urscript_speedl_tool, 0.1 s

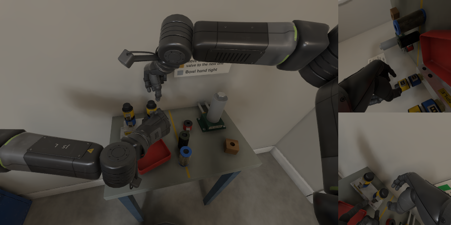R -44 289 387, 0 100 0, -45 0 90, 41, tips 15 19 125, 24 74 125, 6 74 126, -10 41 62, -21 39 57. L -45 358 330, -26 32 91, -96 0 -27, 20, tips 15 -22 124, 16 -71 126, 6 -44 74, -10 -40 66, -21 -39 60. Base. Head -12 38. Camera 1303, 2 70 71, 100 -3 0

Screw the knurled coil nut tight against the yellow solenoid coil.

speedl(in_tool([-0.053, -0.094, -0.099, 0.00, 0.00, 0.00]), a=5) # right
rq_move(149) # right
set_thumb([0.000, 0.000, 0.000]) # right
set_index([0.000, 0.000, 0.000]) # right
set_middle([0.000, 0.000, 0.000]) # right
set_ring([0.001, -0.002, 0.017]) # right
set_little([-0.005, -0.001, 0.015]) # right
speedl(in_tool([-0.063, 0.020, -0.063, 0.00, 0.00, 0.00]), a=5) # left
rq_move(201) # left
set_thumb([0.000, 0.000, 0.000]) # left
set_index([0.000, 0.000, 0.000]) # left
set_middle([0.000, 0.000, 0.000]) # left
set_ring([0.000, 0.000, 0.000]) # left
set_little([0.000, 0.000, 0.000]) # left
set_base([0.000, 0.000, 0.00])
set_head([0.00, 0.00])
